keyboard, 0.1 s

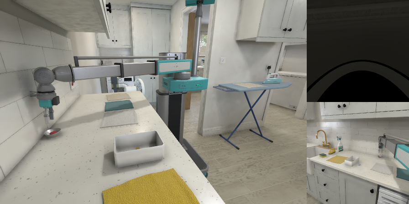R -472 265 571, -10 99 -3, -25 0 97, 30. Camera 1260, 0 31 95, 100 1 0

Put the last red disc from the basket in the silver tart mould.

> d14 s5 q2 z3
